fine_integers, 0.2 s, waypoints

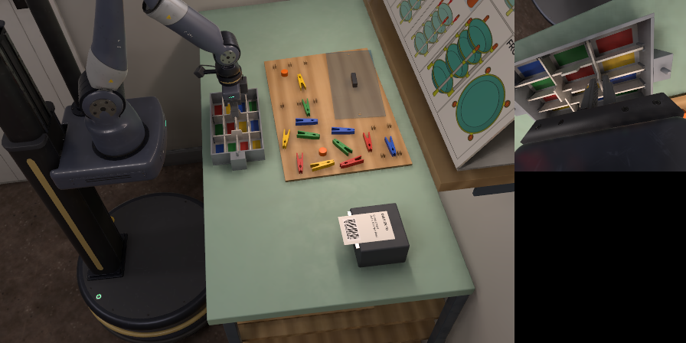R 391 57 882, 0 1 -100, 0 100 1, 12. Base. Camera 458 -1029 1922, -1 63 -77, 99 -8 -8
39138,5692,88218,-58,-31406,-107,1176,0,0,0

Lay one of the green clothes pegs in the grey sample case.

39208,5700,88606,-63,-31397,-85,1676,1,-20,-1
